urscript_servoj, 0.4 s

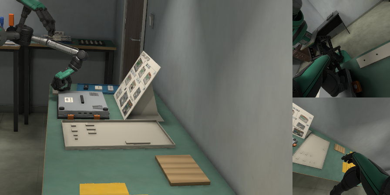R joints 7 136 40 108 121 -73 43, 438 -196 443, 0 0 -100, 100 0 0, 96, tips 15 -12 123, 21 106 124, 4 106 125, -13 107 122, -28 104 102. L joints 92 77 -96 83 109 -108 -148, 369 462 41, 1 0 -100, 91 42 0, 10, tips 18 -29 107, 18 -64 108, 6 -45 62, -10 -43 56, -22 -41 51. Torso joints 214. Base. Camera 906 -1664 658, -4 96 -27, 99 6 8
servoj([0.1288, 2.3752, 0.7058, 1.8775, 2.1155, -1.2766, 0.7528]) # right
rq_move(0) # right
set_thumb([0.015, -0.012, 0.123]) # right
set_index([0.021, 0.106, 0.124]) # right
set_middle([0.004, 0.106, 0.125]) # right
set_ring([-0.013, 0.107, 0.122]) # right
set_little([-0.028, 0.104, 0.102]) # right
servoj([1.6033, 1.3429, -1.6816, 1.4553, 1.9045, -1.8822, -2.5830]) # left
rq_move(228) # left
set_thumb([0.018, -0.029, 0.107]) # left
set_index([0.018, -0.064, 0.108]) # left
set_middle([0.006, -0.045, 0.062]) # left
set_ring([-0.010, -0.043, 0.056]) # left
set_little([-0.022, -0.041, 0.051]) # left
set_torso([0.214])
set_base([0.000, 0.000, 0.0000])

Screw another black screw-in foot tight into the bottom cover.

servoj([1.5986, 1.3474, -1.6768, 1.4461, 1.9235, -1.8700, -2.5500]) # left
rq_move(224) # left
set_thumb([0.018, -0.028, 0.107]) # left
set_index([0.018, -0.065, 0.108]) # left
set_middle([0.006, -0.044, 0.063]) # left
set_little([-0.021, -0.041, 0.051]) # left
set_base([0.000, 0.000, -0.0001])
